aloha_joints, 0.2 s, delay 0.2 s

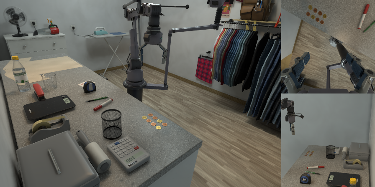R joints -24 -16 83 0 89 -138, 279 126 238, 2 1 -100, -30 -95 -2, 106. Camera 1133 159 488, -89 -9 -45, -11 99 2
[-0.424, -0.278, 1.451, -0.001, 1.545, -2.408, 1.00]

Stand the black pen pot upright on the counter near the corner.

[-0.383, -0.242, 1.475, -0.015, 1.536, -2.449, 1.00]
